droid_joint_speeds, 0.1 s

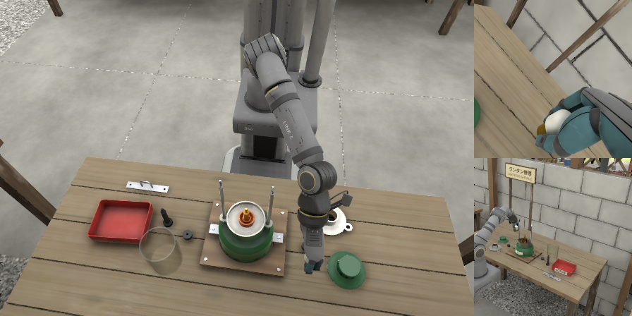R joints 4 46 33 75 -53 36 46, 636 163 134, 0 0 -100, 100 6 0, 15, tips 13 24 105, 17 52 105, 4 52 106. Torso joints 476. Base. Camera 907 44 868, -59 -11 -80, -15 99 -2

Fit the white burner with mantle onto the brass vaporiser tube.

[0.45, -0.36, 0.39, 0.01, 0.33, 0.34, -0.47, 1.00, 0.000, 0.000, 0.000, 0.000, 0.000, 0.000, 0.000, 0.000, 0.000, 0.000, 0.000, 0.000, 0.00]
